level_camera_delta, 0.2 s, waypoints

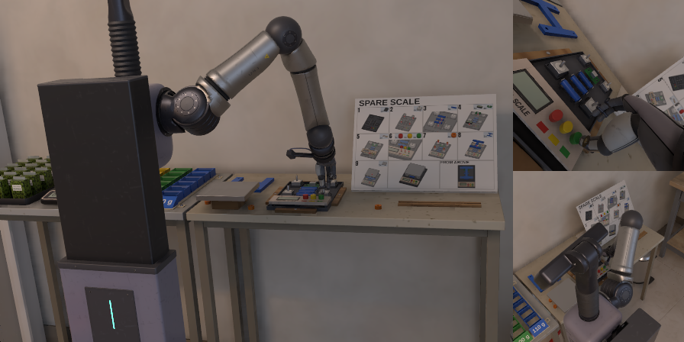R 157 499 1664, -1 100 0, 29 1 96, 36, tips 14 15 105, 20 64 105, 6 64 105, -8 34 55. Base. Camera 550, -2 25 97, 100 8 0

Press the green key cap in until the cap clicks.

R548492474501481499502t500498500i500500500m500500500r500500500 B500501500
